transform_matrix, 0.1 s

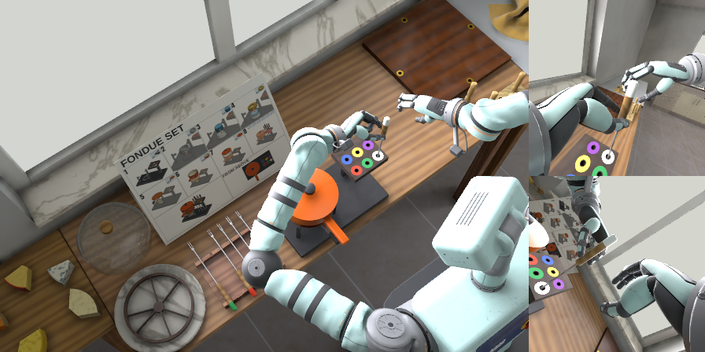R 468 -148 320, 45 2 -89, 82 39 42, 38, tips 12 14 104, 18 64 105, 3 65 106. L 472 -66 307, -59 -65 -47, -70 71 -8, 2, tips 12 -29 105, 13 -50 106, 5 -37 54. Base. Camera 8 530 1558, 38 -22 -90, -57 -82 -5
right matrix: -0.363 0.818 0.446 0.468 0.919 0.394 0.025 -0.148 -0.156 0.419 -0.895 0.320; gripper: 0.038; thumb: 0.012 0.014 0.104; index: 0.018 0.064 0.105; middle: 0.003 0.065 0.106
left matrix: -0.389 -0.703 -0.595 0.472 -0.284 0.706 -0.649 -0.066 0.876 -0.084 -0.474 0.307; gripper: 0.002; thumb: 0.012 -0.029 0.105; index: 0.013 -0.050 0.106; middle: 0.005 -0.037 0.054
base: 0.000 0.000 0.000

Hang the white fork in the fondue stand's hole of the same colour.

right matrix: -0.363 0.818 0.447 0.468 0.918 0.395 0.024 -0.148 -0.157 0.419 -0.894 0.320; index: 0.018 0.065 0.105; middle: 0.003 0.064 0.106
left matrix: -0.390 -0.703 -0.595 0.471 -0.285 0.706 -0.648 -0.066 0.875 -0.083 -0.476 0.269; gripper: 0.000; thumb: 0.013 -0.037 0.103; index: 0.014 -0.043 0.104
